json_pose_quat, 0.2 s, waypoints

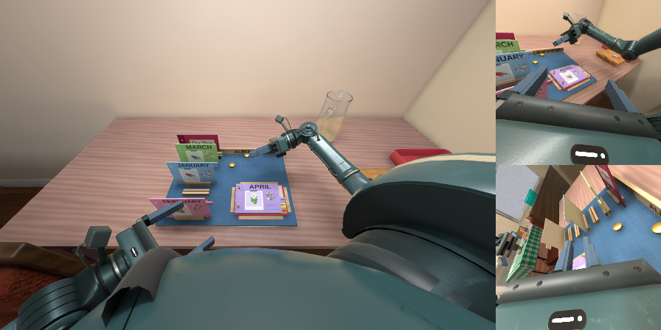R 497 -258 915, 27 90 -33, 73 -42 -54, 20. L 295 3 983, 32 -93 -20, -95 -33 1, 110. Base. Head -27 46. Camera 101 -36 1331, 62 -31 -72, -45 -89 0
{"right": {"position": [0.497, -0.258, 0.915], "rotation": [0.468, -0.772, -0.265, -0.339], "gripper": 0.020}, "left": {"position": [0.295, 0.003, 0.983], "rotation": [0.369, 0.632, -0.449, 0.513], "gripper": 0.110}, "base": [0.000, 0.000, 0.000], "head": [-0.466, 0.811]}

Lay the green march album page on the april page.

{"right": {"position": [0.524, -0.244, 0.908], "rotation": [0.427, -0.756, -0.312, -0.386]}, "head": [-0.465, 0.810]}
